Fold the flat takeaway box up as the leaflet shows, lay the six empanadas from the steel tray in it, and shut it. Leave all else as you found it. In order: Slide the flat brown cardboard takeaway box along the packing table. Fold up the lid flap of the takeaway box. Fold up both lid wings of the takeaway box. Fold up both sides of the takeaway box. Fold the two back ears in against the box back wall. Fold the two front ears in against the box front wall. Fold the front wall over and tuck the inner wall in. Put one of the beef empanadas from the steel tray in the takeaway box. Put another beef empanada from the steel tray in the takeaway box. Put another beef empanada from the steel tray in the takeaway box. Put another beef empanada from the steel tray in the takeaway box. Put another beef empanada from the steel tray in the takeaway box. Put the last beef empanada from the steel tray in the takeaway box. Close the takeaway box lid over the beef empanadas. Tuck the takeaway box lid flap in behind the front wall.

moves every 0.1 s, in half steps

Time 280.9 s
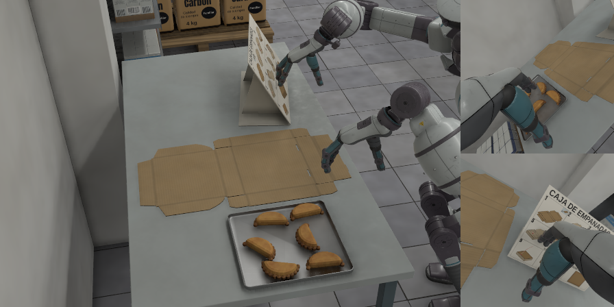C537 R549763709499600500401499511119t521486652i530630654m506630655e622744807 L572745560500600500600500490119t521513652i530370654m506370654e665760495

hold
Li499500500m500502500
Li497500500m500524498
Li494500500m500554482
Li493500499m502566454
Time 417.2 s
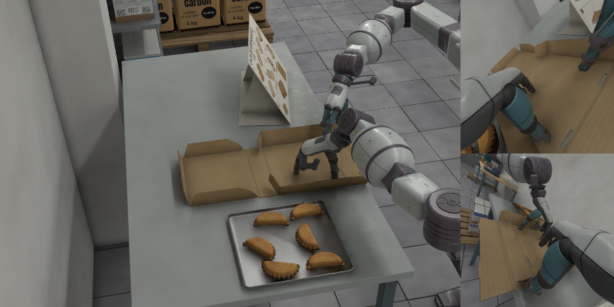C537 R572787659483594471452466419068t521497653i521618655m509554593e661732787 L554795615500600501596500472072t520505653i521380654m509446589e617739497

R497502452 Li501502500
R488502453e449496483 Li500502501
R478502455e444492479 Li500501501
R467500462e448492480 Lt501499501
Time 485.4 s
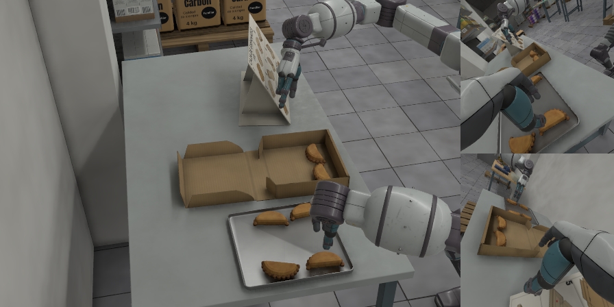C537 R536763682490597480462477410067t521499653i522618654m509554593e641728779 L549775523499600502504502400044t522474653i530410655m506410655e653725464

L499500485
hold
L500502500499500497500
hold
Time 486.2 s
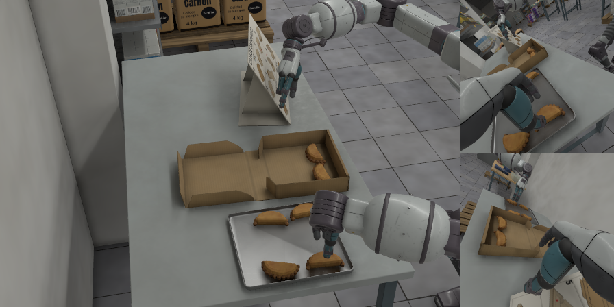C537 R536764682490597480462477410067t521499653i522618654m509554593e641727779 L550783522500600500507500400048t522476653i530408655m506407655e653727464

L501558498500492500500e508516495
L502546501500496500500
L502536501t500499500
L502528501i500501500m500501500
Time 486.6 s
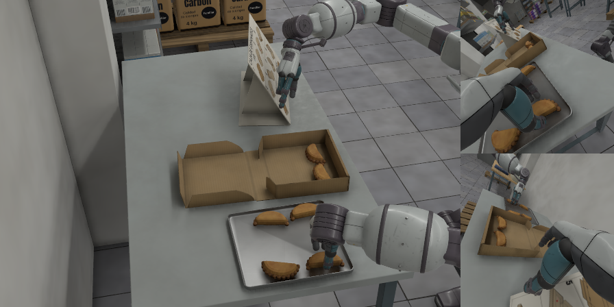C537 R536764682490597480462477410067t521499653i522618654m509554593e641727779 L550792522500600500509500400049t521476653i530407655m506407655e654731463

L500522500
L500512500
L500504500
hold
Lt500497500i500503500m500504500
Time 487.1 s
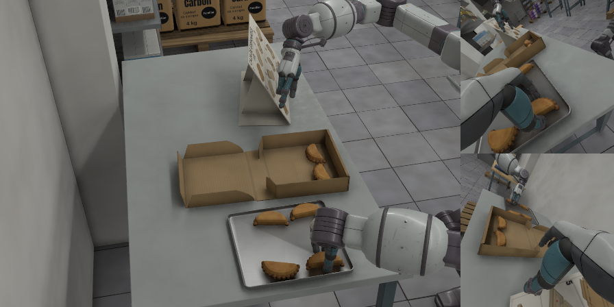C537 R536764682490597480462477410067t521499653i522618654m509554593e641727779 L550794522500600500509500400048t522476653i530408655m506408655e654732463

Li500502500m500501500
Lt501488498i500508499m500504499
Lt501479496i499514497m500507498
Lt502472492i499518495m500510497
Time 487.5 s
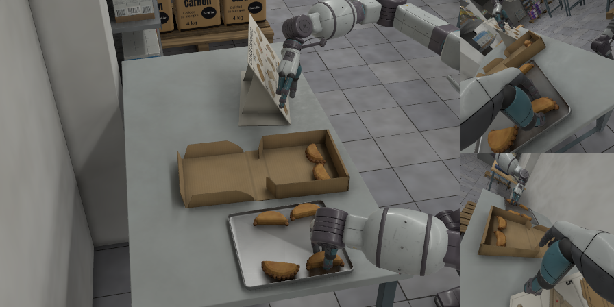C537 R536764682490597480462477410067t521499653i522618654m509554593e641727779 L550794522500600500509500400032t522466652i530415654m506412654e654732463

Lt502475493i500517496m500510498
Lt502481494i500514496m500509498
Lt501485496i500513497m500508499
Lt501485495i500514496m500508498
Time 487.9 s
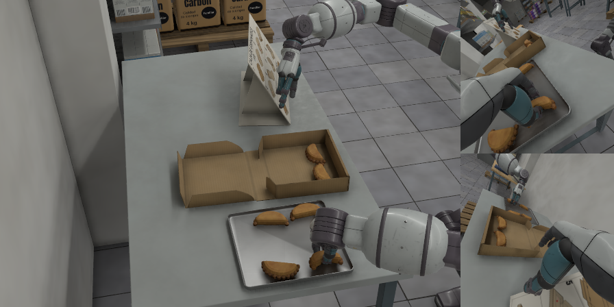C537 R536764682490597480462477410067t521499653i522618654m509554593e641727779 L550794522500600500509500400009t523451649i530424652m506421652e654732463

Lt501485494i500514496m500508498
Lt502483494i500515496m500508498
Lt502484495i499514496
Lt501486495i499513496m500506499
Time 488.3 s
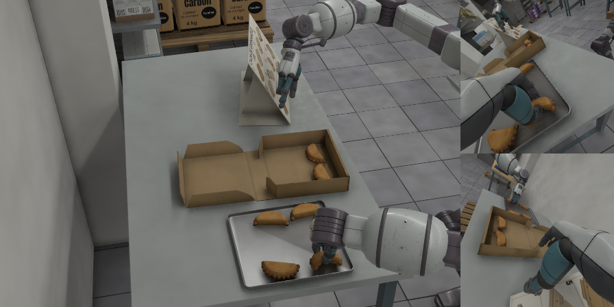C537 R536764682490597480462477410067t521499653i522618654m509554593e641727779 L550794522500600500509500400005t523451650i530426653m506424652e654732463

Lt501488496i499512496
Lt501492498i500509498m500504500
Lt500495499i500507499m500503500
L500488500t500498500i500505499m500502500
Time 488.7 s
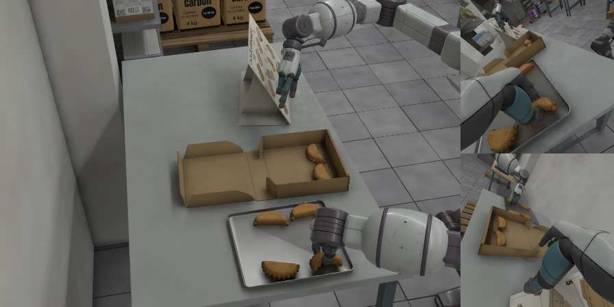C537 R536764682490597480462477410067t521499653i522618654m509554593e641727779 L550794522500600500509500400009t522454651i530425654m506424654e654732463

L500466500t500498500i500504499
L500436500t500498500i500503499e500472500
L500412500t500498500e502460501
L499410515500494500500i500502500m500502500e502462501
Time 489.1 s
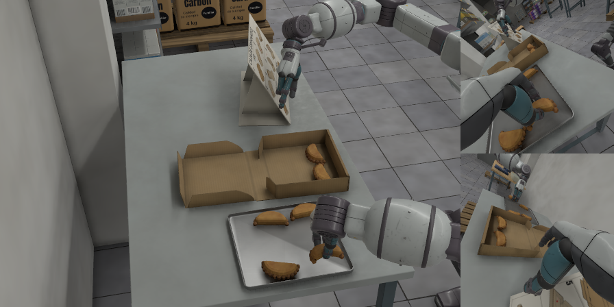C537 R536764682490597480462477410067t521499653i522618654m509554593e641727779 L550783522500600500509500400015t522460653i530424655m506424654e654727463

L498428540500484500500t499497499e502470501
L494458573501472498500e497478503
L491478602500460500500e493476506
Re500502500 L491498621500454500500t500496499e488478508
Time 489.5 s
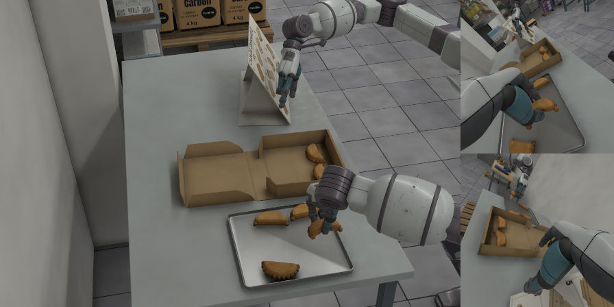C537 R536764682490597480462477410067t521499653i522618654m509554593e641727779 L549772535501600499528499404018t521462654i530423655m506424655e654721464

L491502629500452500500e479470516
L491506629502450501500e471468521
L489498631501450503500t500496499i500502499e463456531
L492504628501450503500e452452542
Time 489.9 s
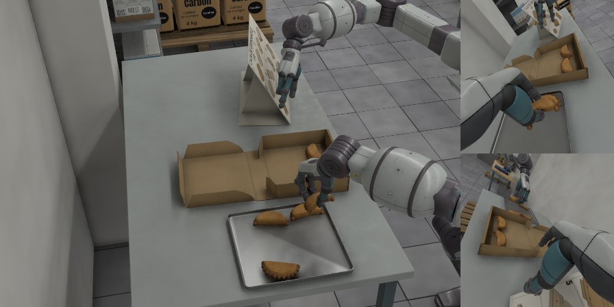C537 R536764682490597480462478410067t521499653i522618654m509554593e641727779 L547773562502600499560498420018t522462654i530424655m506424655e647714469

L492502628500452504500e447446550
L493504626500452504500e438448562
L492504623501452503500m500502499e431448574
L489500624501452503500
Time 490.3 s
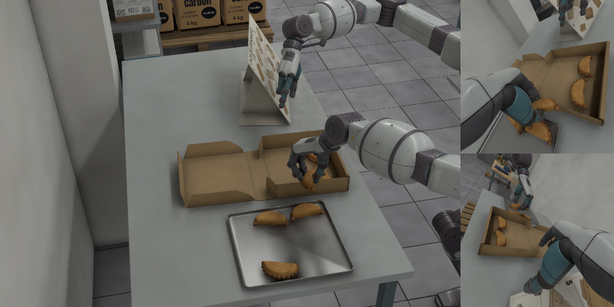C537 R536763682490597480462477410067t521499653i522618654m509554593e641727779 L545773588501600500584499445019t522462654i530423655m506424655e634703482

L491504625499452502500
L490504629499450502500e415466615
L489502631499450504500e417468629
L489502631497450503500e420472643
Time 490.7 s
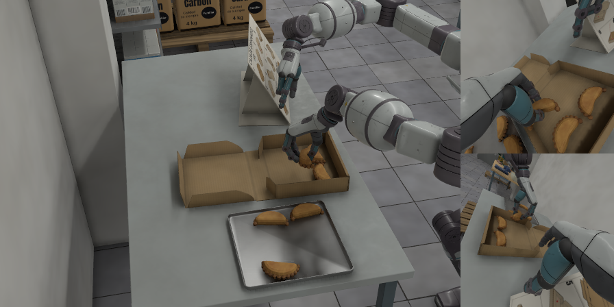C537 R536764682490597480462478410067t521499653i522618654m509554593e641727779 L543773614501600501597499477018t522462654i530423655m506424655e617696505

L490502629497450501500e427476652
L490502616499456502500e440484646
L493502587499466504500e460492611
L496504554499478502500e477496571
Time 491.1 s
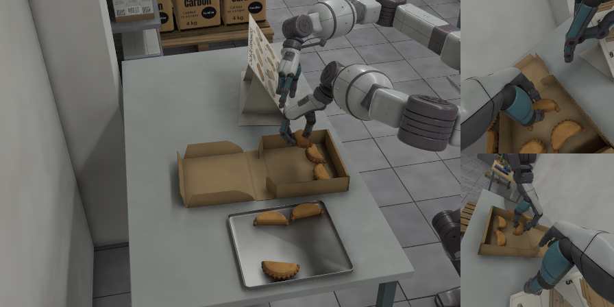C537 R536764682490597480462477410067t521499653i522618654m509554593e641727779 L542774636501600501600499506019t522462654i530423655m506424655e605692532

L500500523
L498498506499498502500
L500500500
hold
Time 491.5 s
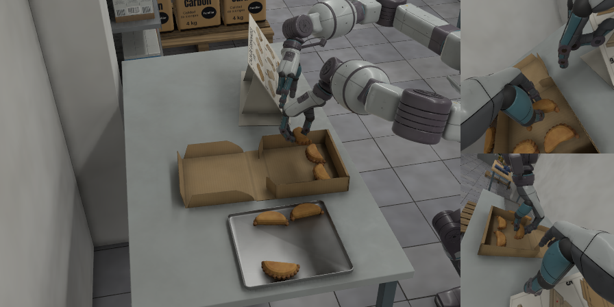C537 R536764682490597480462477410067t521499653i522618654m509554593e641727779 L541774641500600500599500513019t522462654i530423655m506424655e604692537

hold
hold
hold
hold
hold
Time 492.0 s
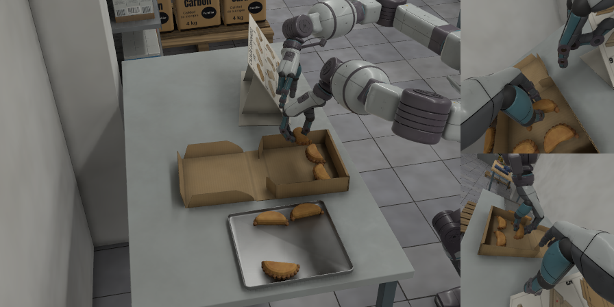C537 R536764682490597480462477410067t521499653i522618654m509554593e641727779 L541774641500600500599500513019t522462654i530423655m506424655e604692537

hold
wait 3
L500532500
L500562500
L503578499e486536508
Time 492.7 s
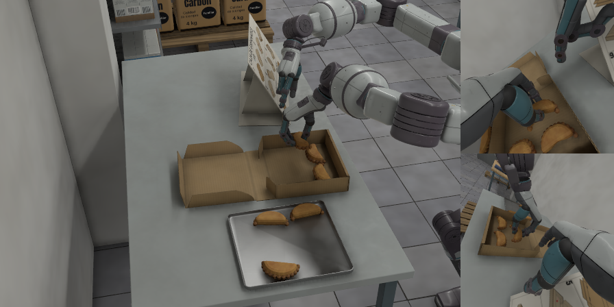C537 R536763682490597480462477410067t521499653i522618654m509554593e641727779 L541780641500600500599500513018t522462654i530423655m506424655e603696537

L500568500
L502552501
L502536501500500500500t500496499
L500526500t500497499i500502499m500501499
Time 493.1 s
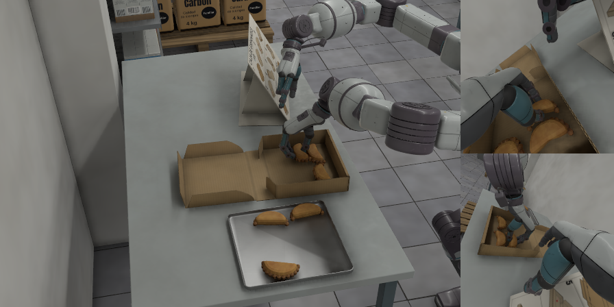C537 R536764682490597480462477410067t521499653i522618654m509554593e641727779 L541791641500600500599500512018t522462654i530423655m506424655e601702538

L498518499t500498500i500501500m500500499
L496510499t500502500i500496500m500496500
L496504499t500499500i500499500m500498500
L496504499t500502499i500496499m500496500
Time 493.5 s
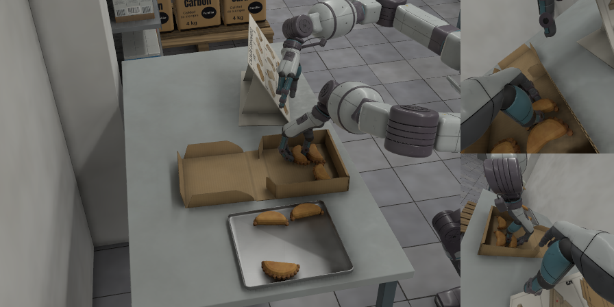C537 R536763682490597480462477410067t521499653i522618654m509554593e641727779 L541794641500600500599500512024t521465654i530420655m506420655e600703539

L496502499t500499499i500500499m500499499
L494496498t500502499i500496500m500496500e500494504
L496484499m500497500e504484501
L497458501t500504499i500494500m500495500e508474497
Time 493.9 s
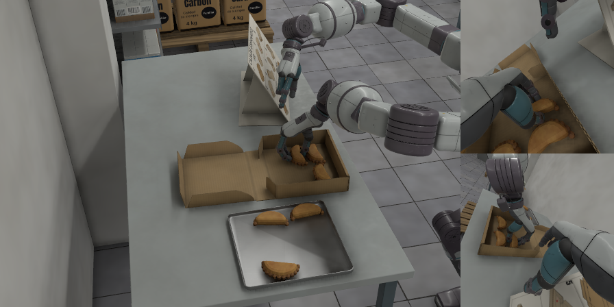C537 R536764682490597480462477410067t521499653i522618654m509554593e641727779 L540793641500600500599500513030t521467653i530417655m506417655e600702539

L498432499i500498500m500499500e512466492
L495414490500498500500t500504500i500497500m500497500e518454487
L495416474500494500500t500506501i500495500m500494500e521454478
L489442440500486500500t500507501i500493500m500492500e525466458
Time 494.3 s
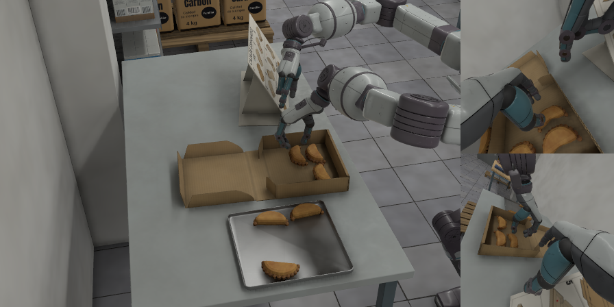C537 R536764682490597479462477410067t521499653i522618654m509554593e641727779 L539777638500600500599500514039t521472653i530412655m506412655e604694536

L481472403501478498500e525486439
L476494377499472497500e527498429
L473498370498470499500e529500430
L473500370498470499500e529500434
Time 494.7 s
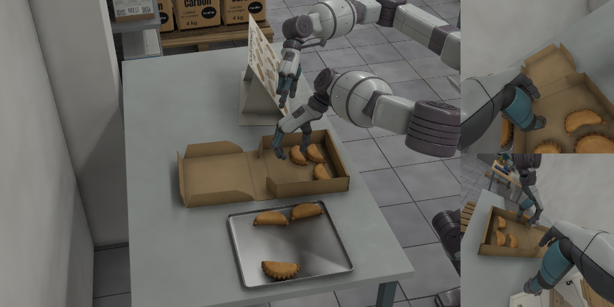C537 R536764682490597480462477410067t521499653i522618654m509554593e641727779 L535774615500600500595500532050t521477653i530407655m506407655e609692522

L475500369498470499500e531502435
L475500369500470500500e533504436
L475502369500470500500e534504440
L473502368498470499500e530504449
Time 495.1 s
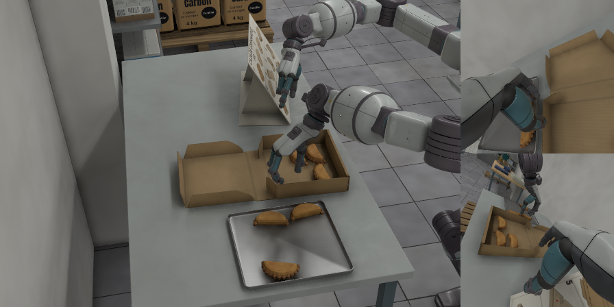C537 R536764682490597479462477410067t521499653i522618654m509554593e641727779 L529774588500600501585499552050t521477653i530407655m506407655e616693508

L474502370498470499500e529508451
L474502370497468501500e527508457
L475500369497468501500e526510459
L475500369498470499500e525510462
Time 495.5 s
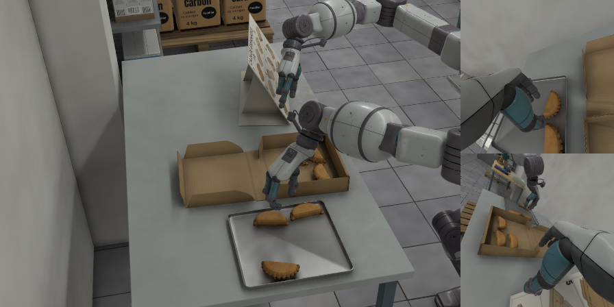C537 R536764682490597479462477410067t521499653i522618654m509554593e641727779 L524774560500600500572500570050t521477653i530407655m506407655e623695498

L475502369500470500500e524512464
L473502370499470502500e520512471
L474500372497470501500e515510478
L476500384498472499500e510508485
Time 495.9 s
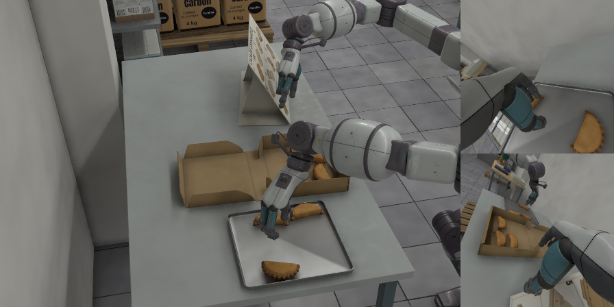C537 R536764682490597480462477410067t521499653i522618654m509554593e641727779 L518774533500600501555499584050t521477653i530407655m506407655e627697491

L481500399498476499500e510512485
L487500429497484501500e506510489
L490500458497490501500e501506496
L496498483e500500500
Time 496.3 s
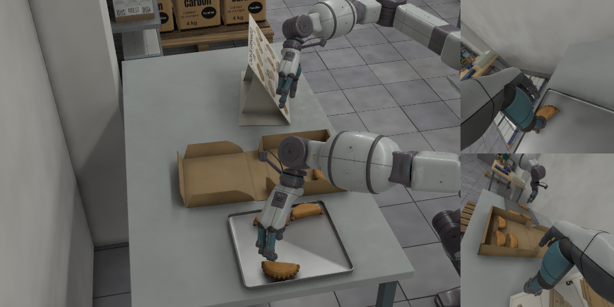C537 R536764682490597480462477410067t521499653i522618654m509554593e641727779 L515774516501600500543499590050t521477653i530407655m506407655e628699489

L500500496e500500500
Le500500500
hold
L500502504t500497500i500502500m500502500
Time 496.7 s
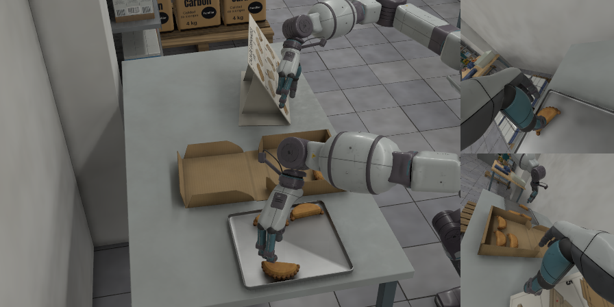C537 R536764682490597480462477410067t521499653i522618654m509554593e641727779 L515774516501600500543500590050t521477653i530407655m506407655e628699489

L499508530499494502500t501495500i500501500m500501500
L501516558497490501500t501492499i500503500m500502500e469496535
L501520575497488501500t500499500i500501500m500501500
L501520577497488501500t500502500i500501500m500502500
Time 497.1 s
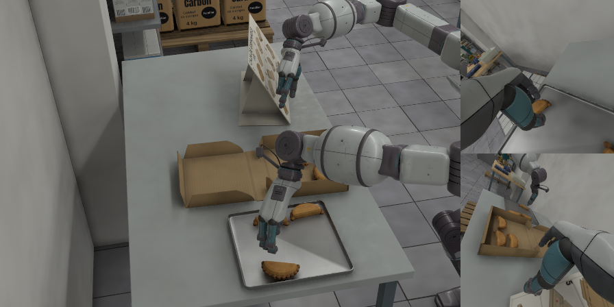C537 R536764682490597480462477410067t521499653i522618654m509554593e641727779 L515777527499600499536501593042t522471653i530410655m506409655e624699494

L502522574496488500500
L502520574496488500500e460502553
L502520574497488501500e463502552
L502520574497488501500e462504556
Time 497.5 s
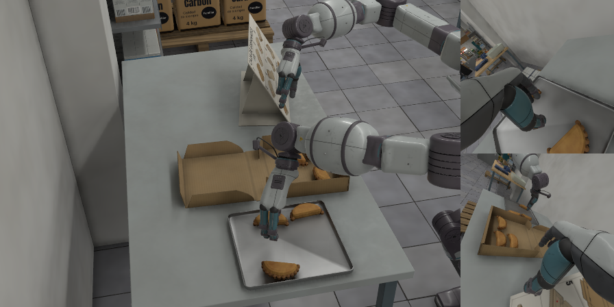C537 R536764682490597480462477410067t521499653i522618654m509554593e641727779 L516782543498600496528504596044t521474653i530410655m506410655e616700504

L502520574498488499500
L502520574498488499500
L502520574497488501500
L501522571497488501500e466514560
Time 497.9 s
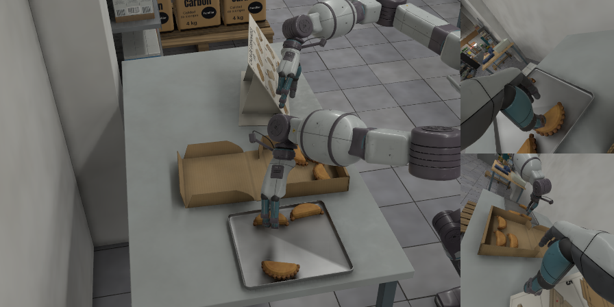C537 R536764682490597480462477410067t521499653i522618654m509554593e641727779 L516786558498600495519506598044t521474653i530410655m506410655e609703516

L501524554497492501500
L501526532498494499500
L498522510
L499520497t500499500i500501500m500501500
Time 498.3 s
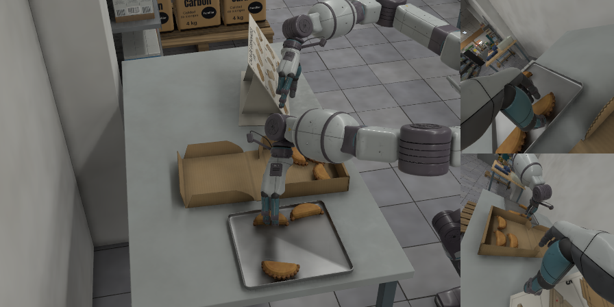C537 R536764682490597480462477410067t521499653i522618654m509554593e641727779 L516791564499600493515507599044t521474653i530410655m506410655e605706523

L500520494
L501522496i500501500
L500516500
hold
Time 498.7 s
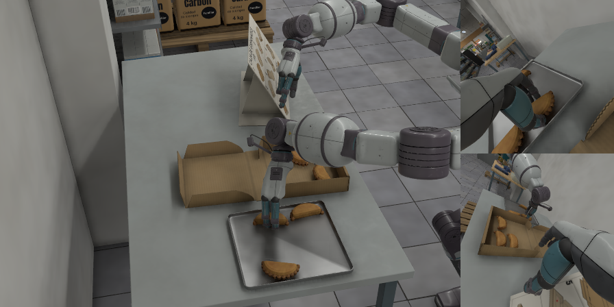C537 R536763682490597480462477410067t521499653i522618654m509554593e641727779 L516794564499600494515506599042t521473653i530411655m506411654e604708522

Lt500497500i500503500m500503500
Li500502500m500501500
Lt501488498i500507499m500504499
Lt502479495i500512497m500506498
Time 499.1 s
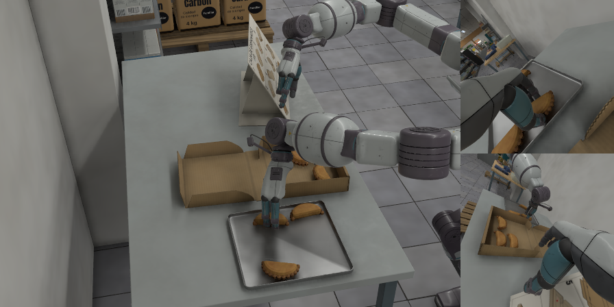C537 R536764682490597480462477410067t521499653i522618654m509554593e641727779 L516794564499600494515506599033t522467652i530415654m506414654e604708522

Lt503472492i500518495m500510497
Lt502475492i500517495m500510497
Lt502480494i500514496m501508498
Li499512497m501507499
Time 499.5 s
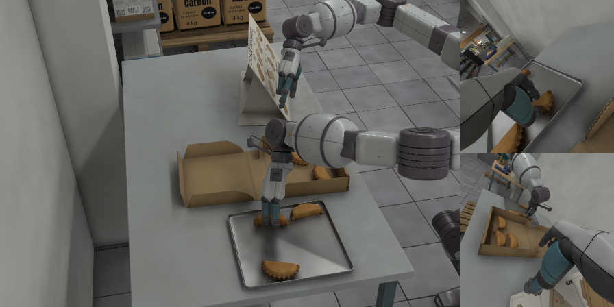C537 R536764682490597480462477410067t521499653i522618654m509554593e641727779 L516794563499600494515506599009t522452649i530425652m506422652e604708522

Lt502484495i499512497m500507499
Lt502483493i499514496m500508498
Lt502481493i500515495m500508498
Li500515495m500508498
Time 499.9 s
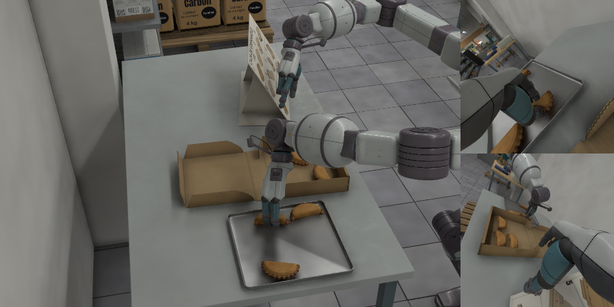C537 R536764682490597480462477410067t521499653i522618654m509554593e641727779 L516794563499600494515507599006t522452650i529427653m506425652e604708522

Lt502481493i500515495
Lm500507498
Lt502482493i500514495
Lt502484494i500513496
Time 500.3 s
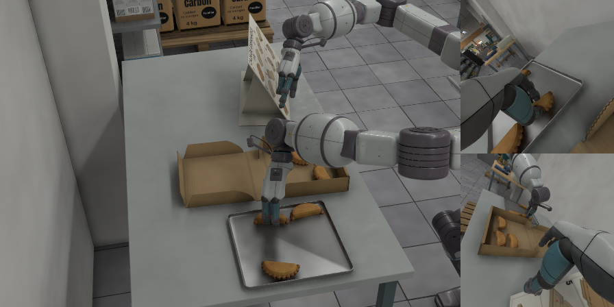C537 R536764682490597480462477410067t521499653i522618654m509554593e641727779 L516794563499600494515507599005t522452650i530427653m506426653e604708522

L500496500t502486496i500511497m501505499
L500476500t501488496
L500450500t501488497i499510497e510468497
L500420500t501490497i499509498e513450501
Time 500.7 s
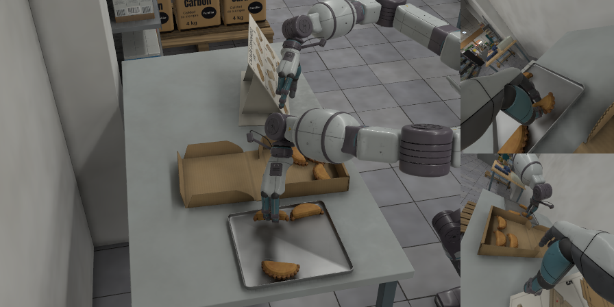C537 R536764682490597480462477410067t521499653i522618654m509554593e641727779 L516787563499600494515507599007t522454652i530428654m506426654e605706522

L506406507500506500500t501492498i499506498m500504499
L516420521498516499500t501493498i500505498m500503499
L524446537500528500500t500496499i500503499m500502500
L536474558500542500500t500497500i500502500m500501500e520468480
